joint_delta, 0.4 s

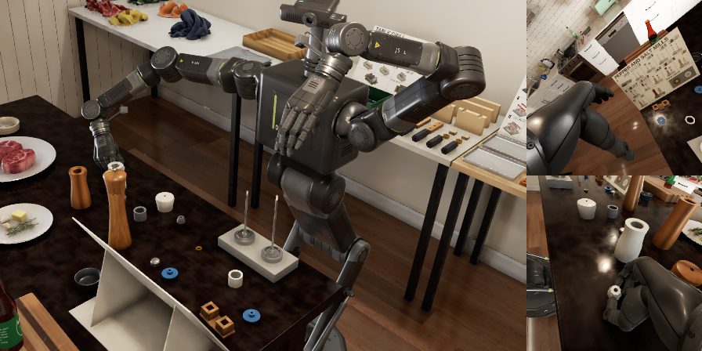R joints 70 81 -108 57 154 -75 -85, 294 -542 -4, -31 30 -90, 69 72 0, 9, tips 18 30 106, 18 63 108, 7 44 71, -10 40 64, -21 39 57. L joints -4 136 37 100 121 -73 35, 397 276 492, 0 0 -100, -100 0 0, 96, tips 15 12 123, 21 -106 124, 4 -106 125, -13 -107 122, -28 -104 102. Torso joints 379. Base. Camera 1270 932 1056, -65 -56 -52, -68 73 7

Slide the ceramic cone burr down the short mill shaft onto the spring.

R545531527542440468547498t499500500i500497499m500500495r500501496l500502496 L500499500500500500500500 B500500500
